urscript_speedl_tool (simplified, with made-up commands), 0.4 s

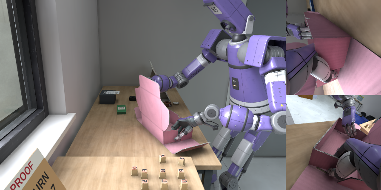R 112 539 1204, 9 99 4, 44 0 -90, 14, tips 15 33 123, 19 61 124, 5 64 125, -12 55 119. L 175 540 973, -65 64 -41, 43 -14 -89, 0, tips 14 -39 123, 22 -52 124, 3 -51 124, -13 -50 121. Base. Camera 569, 1 31 95, 100 -2 0

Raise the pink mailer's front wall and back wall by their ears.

right: speedl(in_tool([0.000, 0.000, 0.000, 0.00, 0.00, 0.00]), a=5)
right: rq_move(169)
right: set_thumb([0.001, -0.002, 0.002])
right: set_index([0.001, 0.004, 0.000])
right: set_middle([0.001, 0.001, -0.001])
right: set_ring([-0.003, 0.014, 0.001])
left: speedl(in_tool([0.000, 0.000, 0.000, 0.00, 0.00, 0.00]), a=5)
left: rq_move(254)
left: set_thumb([0.000, 0.000, 0.000])
left: set_index([0.000, 0.000, 0.000])
left: set_middle([0.000, 0.000, 0.000])
left: set_ring([0.000, 0.000, 0.000])
set_base([0.000, 0.000, 0.000])
